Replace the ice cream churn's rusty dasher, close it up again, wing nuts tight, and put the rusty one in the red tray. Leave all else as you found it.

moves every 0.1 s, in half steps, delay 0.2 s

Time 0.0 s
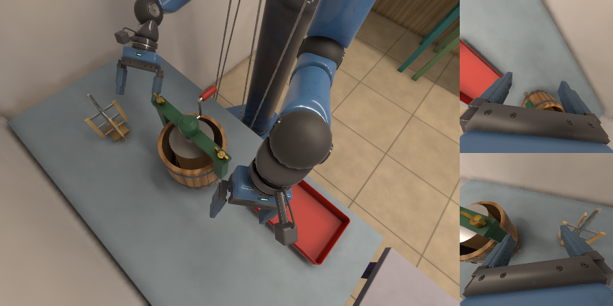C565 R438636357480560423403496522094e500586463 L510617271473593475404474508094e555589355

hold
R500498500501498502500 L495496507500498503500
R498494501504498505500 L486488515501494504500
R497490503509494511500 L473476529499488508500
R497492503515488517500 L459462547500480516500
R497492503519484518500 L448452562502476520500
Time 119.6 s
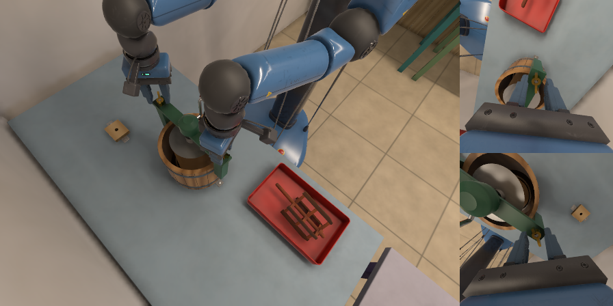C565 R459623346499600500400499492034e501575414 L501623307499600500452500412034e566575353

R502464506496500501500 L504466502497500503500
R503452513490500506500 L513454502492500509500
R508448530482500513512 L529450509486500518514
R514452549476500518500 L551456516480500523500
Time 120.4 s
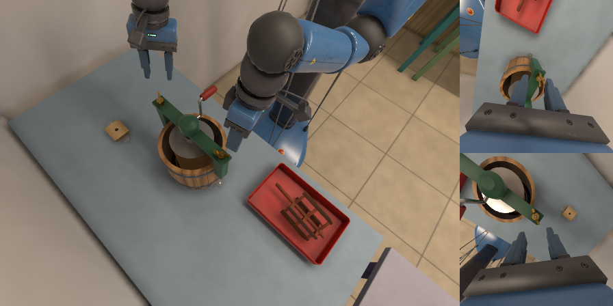C565 R462608357486597482401485494049e509584428 L511609310482597486453479414035e580584363

R509458553478500517500 L551456516482500521500
R506470534485500510500 L533470511488498513500
R503484516493500504500 L515486505495498507500
R501494504498500501500 L503496500497500503500
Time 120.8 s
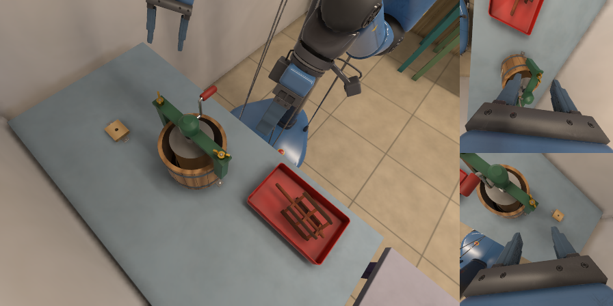C565 R465599371472589463405470499060e521589447 L525598315464588470459456420060e598589375

R497500500
hold
hold
hold
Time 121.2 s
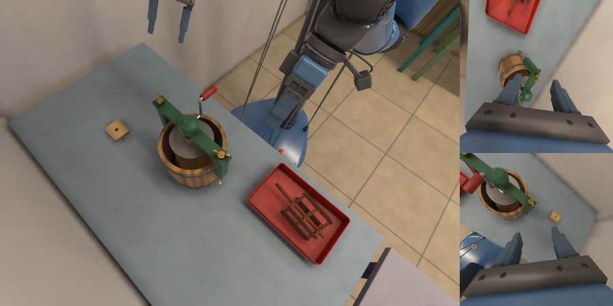C565 R466596373471587460405468500060e523590450 L527596316462586467461453421060e601590378

hold
hold
L502500499
R499502498 L502502499
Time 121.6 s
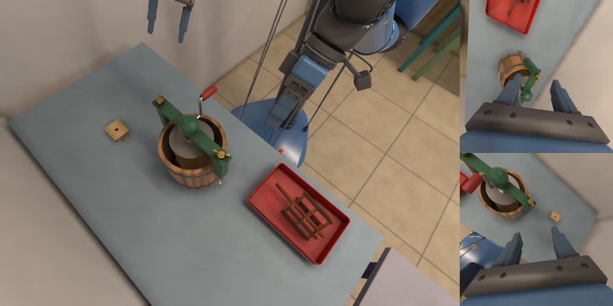C565 R466596373471587460405468500060e523590450 L527596316462586467461453421060e601590378

hold
L500500500
hold
hold
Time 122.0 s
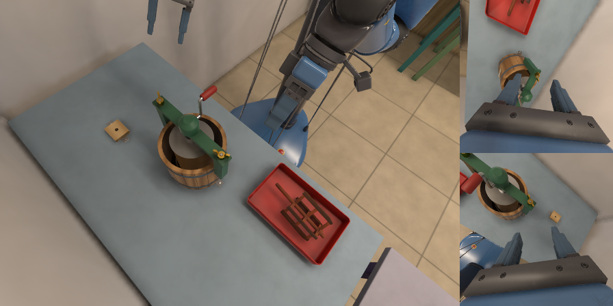C565 R465597373471587460405468500060e523590450 L528597316462586467461453421060e601590378

hold
hold
hold
hold
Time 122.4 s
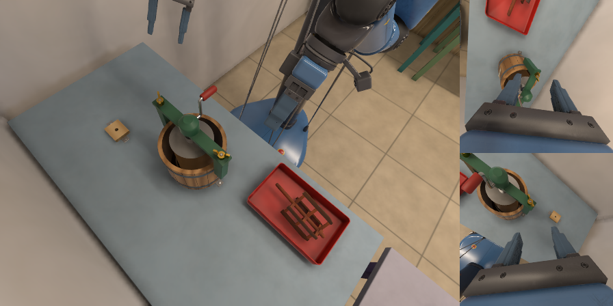C565 R466597373471587460405468500060e523590450 L528597316462586467461453421060e601590378

hold
hold
hold
hold
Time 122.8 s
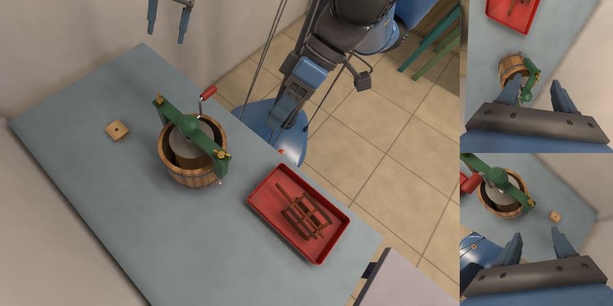C565 R466597373471587460405468500060e523590450 L528597315462586467461453421060e601590378

done
